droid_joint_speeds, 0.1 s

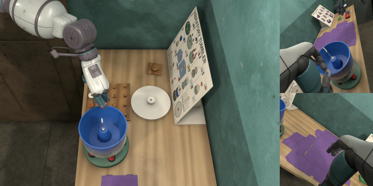R joints 54 42 -37 137 30 -104 55, 563 -149 207, 0 -1 -100, 100 0 0, 119, tips 21 -14 152, 30 130 154, 6 130 154. L joints 93 68 -77 103 104 -54 -36, 683 304 213, 3 -3 -100, -46 89 -4, 9, tips 24 -36 133, 27 -76 135, 9 -55 82. Torso joints 496. Base. Camera 756 -258 1098, 7 55 -83, 100 -8 3

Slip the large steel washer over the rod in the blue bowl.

[0.05, -0.01, 0.02, 0.03, 0.02, -0.04, 0.00, 0.00, 0.000, 0.000, 0.000, 0.000, 0.000, 0.000, 0.000, 0.000, 0.000, 0.44, -0.19, -0.26, 0.10, -0.09, 0.00, 0.41, 1.00, 0.000, 0.000, 0.000, 0.000, 0.000, 0.000, 0.000, 0.000, 0.000, -0.014, 0.000, 0.000, 0.00]
